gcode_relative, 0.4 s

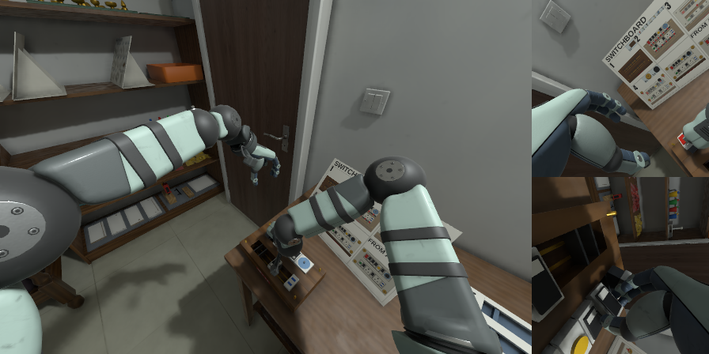R 506 -178 852, 21 -45 -87, 90 43 0, 18, tips 13 25 104, 20 56 105, 5 56 105, -8 34 50. L 536 -127 1115, 0 -1 -100, -43 90 -1, 54, tips 12 -6 105, 20 -73 105, 5 -72 106, -8 -34 55. Base. Camera 140 -24 1414, 78 -21 -59, -26 -97 0

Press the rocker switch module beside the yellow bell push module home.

T1 G91 G1 X0.9 Y-1.3 Z3.4 A4.2 B3.2 C0.8 S4.0
T1 M100 (ring) 0.0 1.0 -0.9
T2 G91 G1 X0.0 Y0.4 Z0.0 A0.0 B0.0 C0.0 S53.9
